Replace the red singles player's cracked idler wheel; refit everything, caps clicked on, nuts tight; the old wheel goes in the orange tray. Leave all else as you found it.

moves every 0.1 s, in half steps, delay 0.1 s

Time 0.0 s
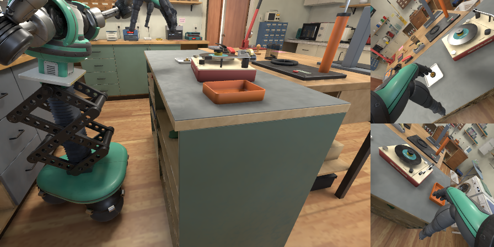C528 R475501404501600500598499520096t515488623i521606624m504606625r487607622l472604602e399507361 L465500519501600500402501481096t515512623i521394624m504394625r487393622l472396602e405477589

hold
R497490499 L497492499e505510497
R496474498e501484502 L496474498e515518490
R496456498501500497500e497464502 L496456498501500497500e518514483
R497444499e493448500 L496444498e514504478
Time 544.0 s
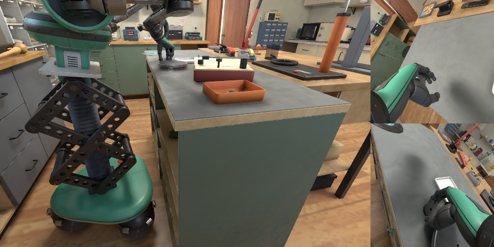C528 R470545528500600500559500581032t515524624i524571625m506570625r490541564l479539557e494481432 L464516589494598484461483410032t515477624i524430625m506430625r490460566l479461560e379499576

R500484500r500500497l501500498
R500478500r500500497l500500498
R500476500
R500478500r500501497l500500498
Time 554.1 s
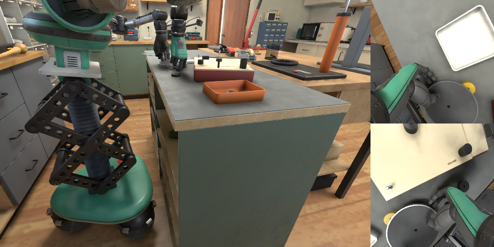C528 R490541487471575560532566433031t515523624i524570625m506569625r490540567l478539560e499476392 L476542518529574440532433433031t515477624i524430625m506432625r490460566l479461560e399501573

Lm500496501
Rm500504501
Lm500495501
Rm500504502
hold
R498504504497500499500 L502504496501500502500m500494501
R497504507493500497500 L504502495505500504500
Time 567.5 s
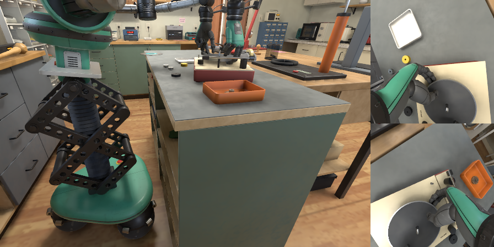C528 R545527461472581552537559428027t515534623i524577626m506577626r490543556l478542551e497473385 L531528488529577443535436432025t514470623i524429626m506430625r490457556l478458551e450482532

R502492496t500491501i500496500m500496500r500498506l501498505 L496494505t501503500i500501499m500501500r500502502l500501502
R501486497t500492501i500495500m500495500r500498504l500499503 L497486502t501505501i500502500r500501504l501503503
R499480498t500496500i500495500m500495500r500498506l501498504 L498480501t500505501i500501500m500500501r500503505l501502505
R500472500r500499505l501499504 L498470501r500501506l500501503
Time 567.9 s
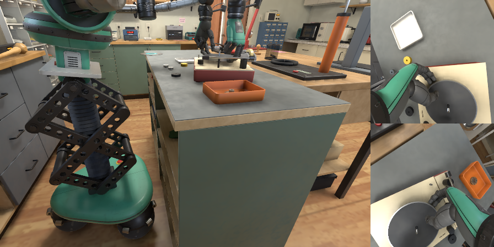C528 R545525460472581552537559428032t515526624i524572626m506572626r490541561l478540555e497473384 L531527489529577443536436432028t515473624i524430625m506431625r490459559l478460553e449482533

R500466500t500499500l501499503 L498466501t500502500l500500502e501476497
R500462500r500500502l500500502 L498464501r500500504l500500502
R500464500r500500501 L500466500t500501500
R500474500 L500474500r500500502l501500502
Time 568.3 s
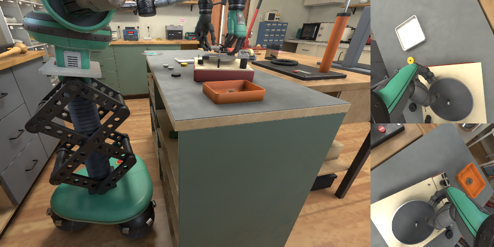C528 R545517460473581552537559428031t515524624i524570626m506570626r490540565l478539559e497470385 L531519489529577443536436432030t515476624i524430625m506430625r490460565l478461557e449477532

R500482500 L500482500
L500490500l500500502
hold
Ll500500501
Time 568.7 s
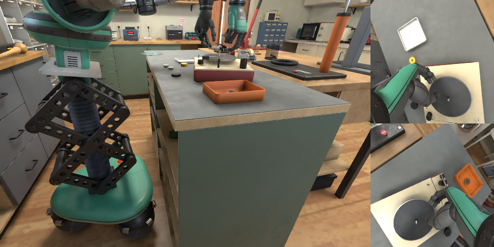C528 R546515460472581552537559428031t515524624i524570626m506570626r490540566l478539559e497469385 L531517489529577443536436432031t515476624i524430625m506430625r490460566l479461559e449476532

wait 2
R495498493496494498500t500498500i500502500m500502500 L493502505504512502500t500506500i500494500m500494500
R491496487493486497500 L488506511508524504500t500508500i500492500m500493500
R486494480491480494500 L480512516513538505500m500494500
R480494475487476492500e491484480 L473516521518548505500
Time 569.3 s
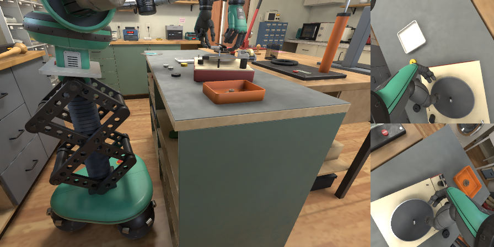C528 R545515458471582549541557429033t515523624i524571626m506571626r490540566l478539559e496469385 L530517490523579443531438427040t515480624i524425625m506425625r490460566l479461560e449476532

R475494471485470489500e488488472 L470518523522558504500
R472492466484466487500e486492466 L466518525524562503500
R470492463483462485500e486490461 L465518524524564500500
R469492461484460484500 L465520524522562497500
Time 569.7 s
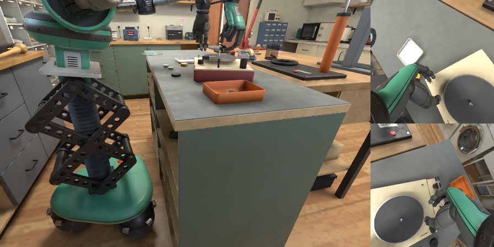C528 R540514452469589534559546434035t515522624i524572626m506572626r490540566l478539559e494467379 L523521495500587451500451413046t515484624i524422625m506423626r490460566l479461560e448476536

R469494461486460483500 L465520524523562494500
R469494461486462480500 L464520525522562493500e469492547
R467492462486462480500 L463520523522564490500e463490552
R466492460488460479500 L461520524520564486500e458496555
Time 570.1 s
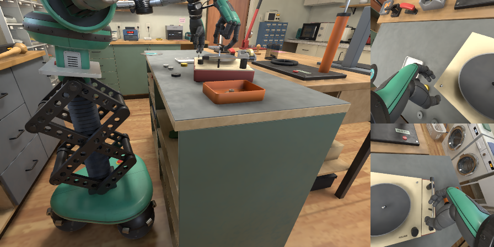C528 R534513443475595516581530449035t515522624i524572626m506572626r490540566l478539559e490466369 L515526501485594470459466415046t515484624i524422625m506423626r490460566l479461560e442475545

R466494460491460480500 L460522523517562486500e450504561
R469494461494462480500 L461520524516562484500e444504560
R471494464495466482500 L461522524514562481500e435506561
R474494469496470483500 L461520524511560480500
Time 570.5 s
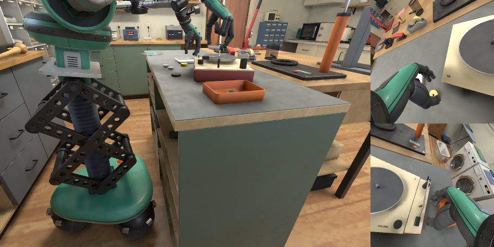C528 R528512434487599504595513473035t515522624i524572626m506572626r490540566l478539559e482469357 L507531506486599490422483440046t515484624i524422625m506423626r490460566l479461560e433475557

R478498474497476485500 L461520521508554483500
R484496480499482488500 L471516518504544485500
R491496487500488493500 L482518512502528492500
R494498492499492496500 L492518506499514496500
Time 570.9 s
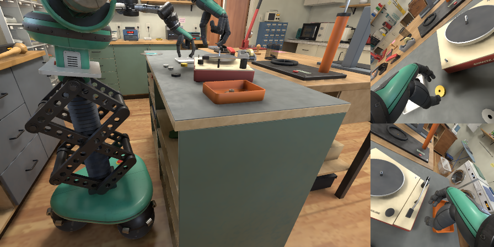C528 R524511428498600500600502491035t515522624i524572626m506572626r490540566l478539559e474474348 L500535511498600500403498474046t515484624i524422625m506423626r490460566l479461560e418478568

L497512502
L498506501500500500500
L500500500
hold
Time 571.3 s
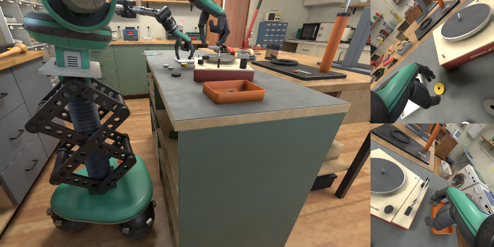C528 R523511427500600500600500494035t515522624i524572626m506572626r490540566l478539559e472475347 L499537512500600500402500480046t515484624i524422625m506423626r490460566l479461560e415479570

hold
hold
L500514500
L500528500
L500534500
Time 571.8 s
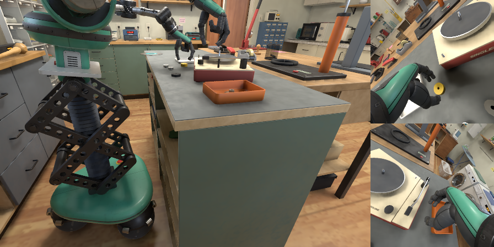C528 R523511427500600500600500494035t515522624i524572626m506572626r490540566l478539559e472475347 L499539512500600500402500480046t515484624i524422625m506423626r490460566l479461560e416480569

L502528499e507506495
L500522500
L500514500
hold
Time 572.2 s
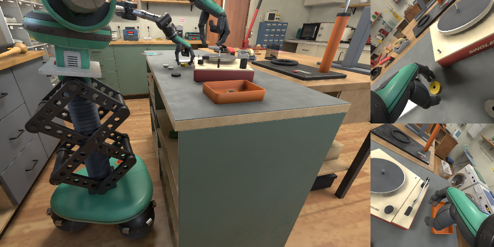C528 R523511427500600500600500494035t515522624i524572626m506572626r490540566l478539559e472474347 L499545512500600500402500480046t515484624i524422625m506423626r490460566l479461560e417482569

L500502500
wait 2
Lt500496500i500503500m500503500
Lt500494500i500505500m500505500
Li500505500m500505500
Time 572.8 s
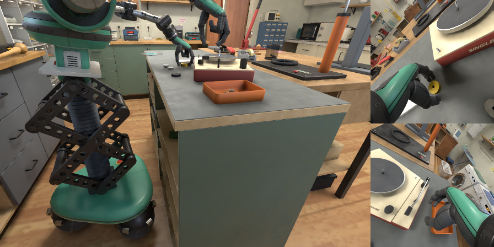C528 R523511427500600500600500494035t515522624i524572626m506572626r490540566l478539559e472474347 L499545512500600500402500480045t515483624i524423625m506424625r490460566l479461560e417482569

Lt500496500i500505500m500505500
Lt500497500i500505500m500505500
Lt500497500i500505500m500505500
Lt500501500i500505500m500501500
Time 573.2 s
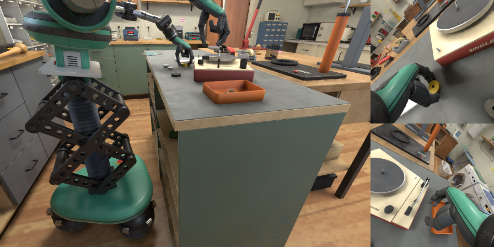C528 R523511427500600500600500494035t515522624i524572626m506572626r490540566l478539559e472474347 L499545512500600500402500480033t515478624i524430625m506430626r490460566l479461560e417482569

Lt500499500i500501500m500501500
Lt501491498i500503499m500504498r500500499l500500499
Lt502482496i499506498m500508497r500500497l501500497
Lt501485497
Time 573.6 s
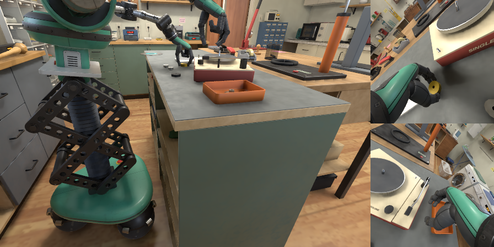C528 R523511427500600500600500494035t515522624i524572626m506572626r490540566l478539559e472474347 L499545512500600500402500480031t515478624i524432626m506432626r490460566l478461559e417482569

L500494500t501486497i499507498r500500497l501499497
L500486500t501486497m500508498r500500497l501500498
L500480500t501485497l500500498
L499478498r500500497l500500498
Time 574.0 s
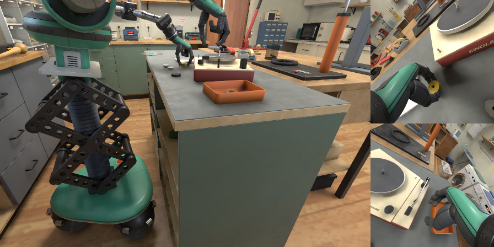C528 R523511427500600500600500494035t515522624i524572626m506572626r490540566l478539559e472474347 L499544512500600500402500480029t515476624i524432625m506432625r490460561l479461555e416481569

L500478500t501484496i499507498m500508497l500500498
L500480500r500499497l500499498
L500488500t501483496i499508498l500499498
hold
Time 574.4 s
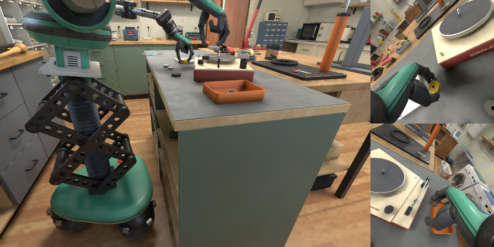C528 R523511427500600500600500494035t515522624i524572626m506572626r490540566l478539559e472474347 L499540512500600500402500480029t515476624i524432625m506432625r490460559l479460553e416480569

L500498500r499499499l500499499
Lt501482495m500509497l500499499
Lr500499499
Lt502481495i498509498r500499499
R501500497500498500500 L500490500
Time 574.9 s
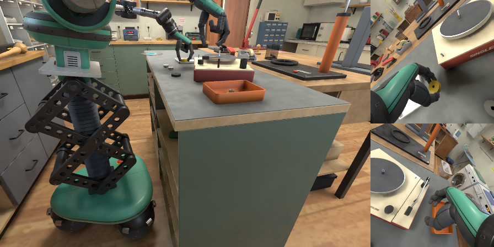C528 R523511427500600500600500494035t515522624i524572626m506572626r490540566l478539559e472474347 L499539512500600500402500480028t515476624i524432625m507432625r490458557l478459551e416480569

R503500491500496500500 L502472499t502481495m499510496r500499499
R506498484500492500500 L511452488500506500500
R509498477500488500500 L525440473500512500500e521470488
R511498473502484499500 L544440458500518500500e537472477
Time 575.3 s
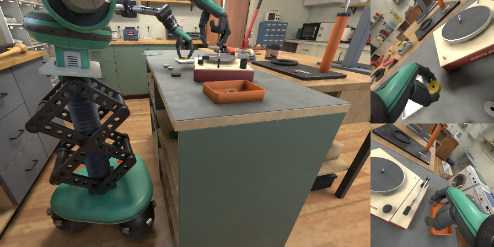C528 R524511425500600500600500497035t515522624i524572626m506572626r490540566l478539559e470475345 L500534511500600500402500482028t515476624i524432625m506433625r490457556l478458551e417478569

R515498468502480499500 L558450443500524500500e551478465
R517496464502478499500 L569458434500530500500e561484454
R516498463500478500500 L571464430500532500500e562488448
R516496463500476500500 L572464432499532498500e559492445
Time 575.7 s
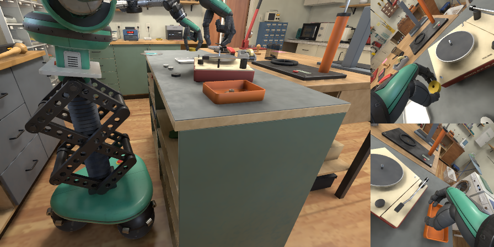C528 R527511419500600500599500511035t515522624i524572626m506572626r490540566l478539559e464480341 L511524500499600500400499498028t515476624i524432625m506433625r490457556l478458551e427473562

R517496464500476500500 L572466432499530498500e559494438
R515498465500480500500 L572466432499530498500
R513498469500482500500 L570466433499530498500
R509500474500484500500 L563470440499528498500
